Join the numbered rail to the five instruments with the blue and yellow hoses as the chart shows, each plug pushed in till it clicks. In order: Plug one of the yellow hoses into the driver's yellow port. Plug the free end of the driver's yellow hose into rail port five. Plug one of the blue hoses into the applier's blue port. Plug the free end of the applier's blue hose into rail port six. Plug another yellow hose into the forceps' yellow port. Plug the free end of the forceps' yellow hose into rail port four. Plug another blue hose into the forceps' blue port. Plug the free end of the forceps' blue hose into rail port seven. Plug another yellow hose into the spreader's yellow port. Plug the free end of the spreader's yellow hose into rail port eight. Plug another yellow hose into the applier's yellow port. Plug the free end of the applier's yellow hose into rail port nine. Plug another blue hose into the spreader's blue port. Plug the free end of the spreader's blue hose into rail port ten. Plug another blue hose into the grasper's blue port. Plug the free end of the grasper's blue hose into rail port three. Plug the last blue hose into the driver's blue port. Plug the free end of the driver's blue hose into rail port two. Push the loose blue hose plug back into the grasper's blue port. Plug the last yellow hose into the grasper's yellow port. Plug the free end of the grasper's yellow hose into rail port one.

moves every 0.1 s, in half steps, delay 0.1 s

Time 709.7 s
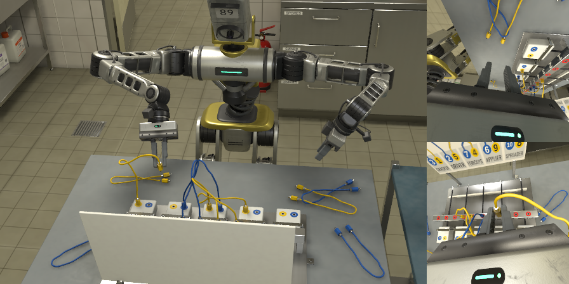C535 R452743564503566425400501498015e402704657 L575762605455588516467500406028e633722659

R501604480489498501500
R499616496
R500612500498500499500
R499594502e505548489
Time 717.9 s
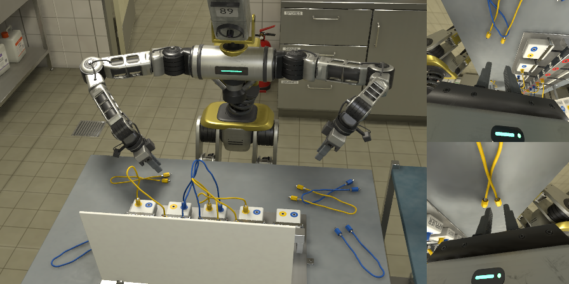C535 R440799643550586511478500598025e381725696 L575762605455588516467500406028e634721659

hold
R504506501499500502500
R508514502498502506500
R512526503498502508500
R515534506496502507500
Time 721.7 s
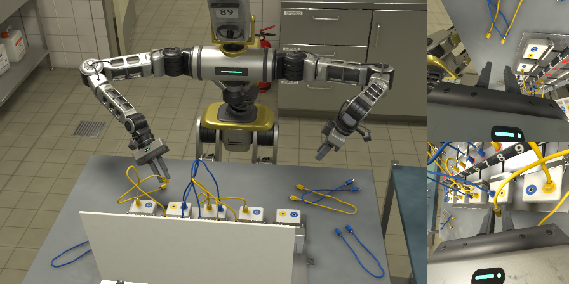C535 R450784601543564436410538476015e383726689 L575762605455588516467500406028e633722659

R524512446452478533500
R524512448457482530500
R519514457467488523500e516556477
R514516469478492515500e513552489
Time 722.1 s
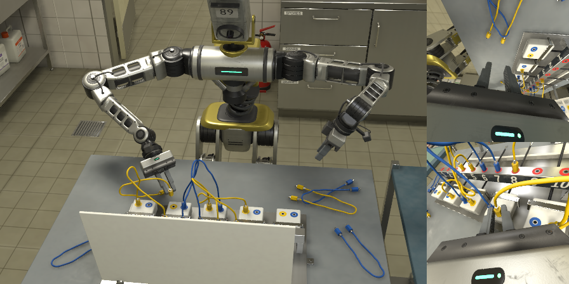C535 R456787591541551424410507456015e386736682 L575762605455588516467500406028e633722659

R507516481487496509500e510536494
R502514492e506524500
R501512498e503518503
R500508500e501510502
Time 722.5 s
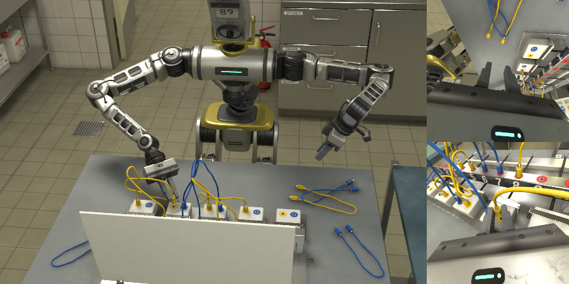C535 R457790588540548422411500454015e387742681 L575762605455588516467500406028e633722659

Re501506502
hold
hold
hold
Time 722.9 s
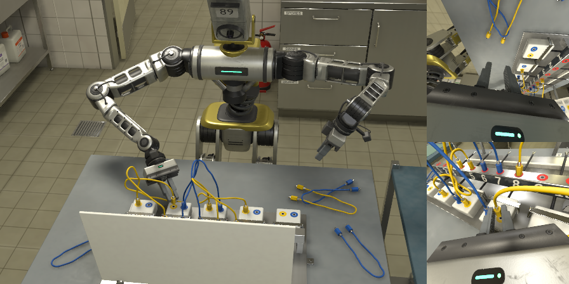C535 R457791588540548422411501454015e388743682 L575762605455588516467500406028e633722659

hold
R498504499
R498506501499502502500
R498508501
R500510500e503516505
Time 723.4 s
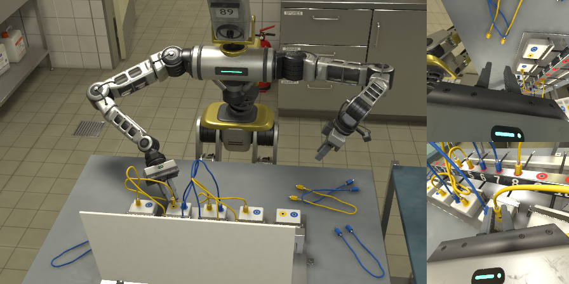C535 R456792588539548422411500455015e388744682 L575762605455588516467500406028e633722659

R500512500e503516505
R500510500e503514505
R498512499e503512505
R498516501e503512503
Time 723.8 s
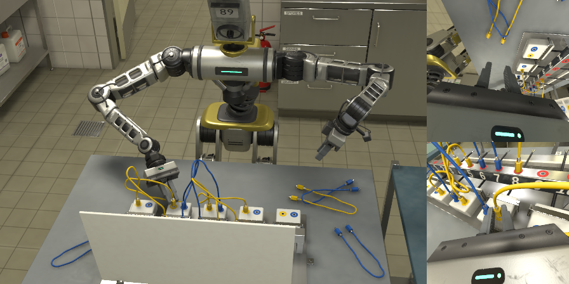C535 R456793588539548422411500455015e388747683 L575762605455588515467500406028e633722659

R498518501e503514503
R498522501e503514503
R498524501e505514503
R498528501e505514503
